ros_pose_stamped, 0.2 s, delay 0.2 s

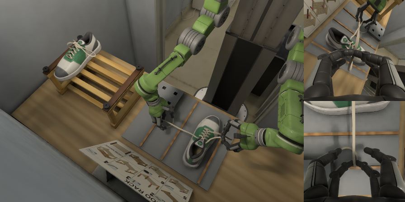R 509 -166 65, 1 37 -93, 100 1 1, 53, tips 19 -38 147, 18 31 147, -18 7 146, -18 -7 146. L 490 94 200, 1 -64 -77, -83 -44 35, 0, tips 17 3 130, 18 -6 131, -18 -31 146, -18 38 147. Base. Camera 880 50 1024, -39 -30 -87, -55 84 -4
right_pose: {position: {x: 0.5094, y: -0.1659, z: 0.0649}, orientation: {x: -0.692, y: -0.697, z: -0.136, w: 0.128}}
right_gripper: {position: 0.0532}
right_thumb: {thumb_x: 0.0187, thumb_y: -0.0380, thumb_z: 0.1465}
right_index: {index_x: 0.0184, index_y: 0.0312, index_z: 0.1467}
right_middle: {middle_x: -0.0184, middle_y: 0.0074, middle_z: 0.1459}
right_ring: {ring_x: -0.0184, ring_y: -0.0071, ring_z: 0.1458}
left_pose: {position: {x: 0.4895, y: 0.0939, z: 0.2002}, orientation: {x: 0.831, y: -0.440, z: 0.164, w: 0.298}}
left_gripper: {position: 0.0000}
left_thumb: {thumb_x: 0.0170, thumb_y: 0.0030, thumb_z: 0.1297}
left_index: {index_x: 0.0184, index_y: -0.0065, index_z: 0.1315}
left_middle: {middle_x: -0.0184, middle_y: -0.0307, middle_z: 0.1465}
left_ring: {ring_x: -0.0184, ring_y: 0.0380, ring_z: 0.1469}
base: {forward: 0.0000, left: 0.0000, turn_left: 0.000}

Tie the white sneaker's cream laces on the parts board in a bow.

right_pose: {position: {x: 0.5095, y: -0.1868, z: 0.0609}, orientation: {x: -0.694, y: -0.703, z: -0.116, w: 0.106}}
right_gripper: {position: 0.0528}
right_thumb: {thumb_x: 0.0188, thumb_y: -0.0372, thumb_z: 0.1460}
right_index: {index_x: 0.0184, index_y: 0.0309, index_z: 0.1466}
right_middle: {middle_x: -0.0184, middle_y: 0.0063, middle_z: 0.1456}
right_ring: {ring_x: -0.0184, ring_y: -0.0065, ring_z: 0.1457}
left_pose: {position: {x: 0.4993, y: 0.1005, z: 0.2176}, orientation: {x: 0.817, y: -0.454, z: 0.169, w: 0.312}}
left_thumb: {thumb_x: 0.0180, thumb_y: -0.0131, thumb_z: 0.1158}
left_index: {index_x: 0.0184, index_y: 0.0215, index_z: 0.1076}
left_middle: {middle_x: -0.0184, middle_y: -0.0306, middle_z: 0.1465}
left_ring: {ring_x: -0.0184, ring_y: 0.0381, ring_z: 0.1461}
base: {forward: 0.0000, left: -0.0001, turn_left: 0.000}
